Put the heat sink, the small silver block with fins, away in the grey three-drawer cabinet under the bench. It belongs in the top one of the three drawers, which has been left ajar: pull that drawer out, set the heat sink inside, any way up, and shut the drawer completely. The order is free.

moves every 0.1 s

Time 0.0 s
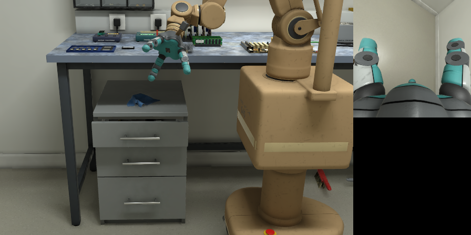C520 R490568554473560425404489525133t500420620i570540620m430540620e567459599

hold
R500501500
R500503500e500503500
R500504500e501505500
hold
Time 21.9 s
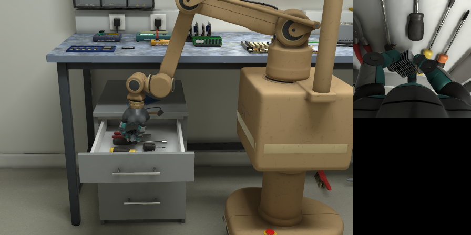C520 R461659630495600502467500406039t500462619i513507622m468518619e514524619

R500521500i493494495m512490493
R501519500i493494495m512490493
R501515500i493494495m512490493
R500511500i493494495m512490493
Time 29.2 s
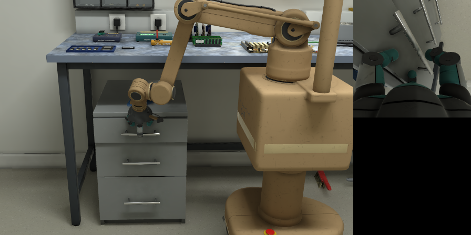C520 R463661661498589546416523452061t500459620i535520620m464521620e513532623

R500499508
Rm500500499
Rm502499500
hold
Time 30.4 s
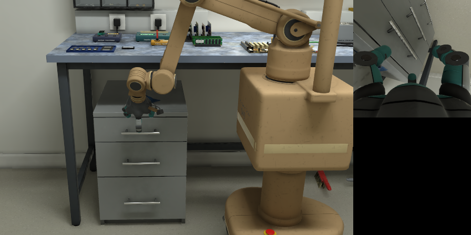C520 R464643639498589546415523452091t500444620i548528620m452528620e515516611

R502460467
R501468473
R501478481
R501489491
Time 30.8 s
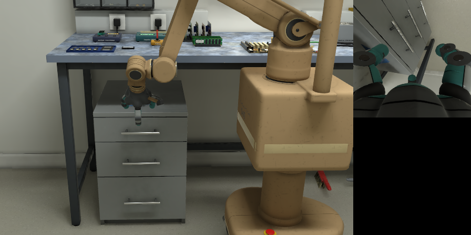C520 R465631629498589546415523452099t500440620i552530620m449530620e520504604

R500496497
hold
hold
hold
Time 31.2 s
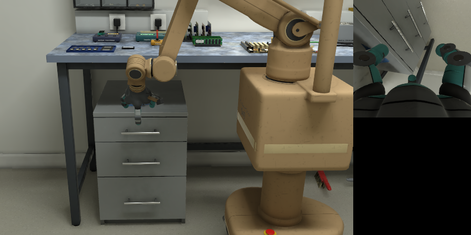C520 R465631629498589546415523452099t500440620i552530620m449530620e520503603

hold
hold
hold
hold
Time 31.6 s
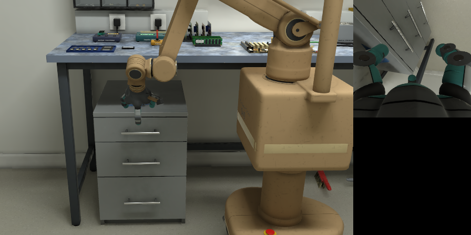C520 R465631629498589546415523452099t500440620i552530620m449530620e520503603

done
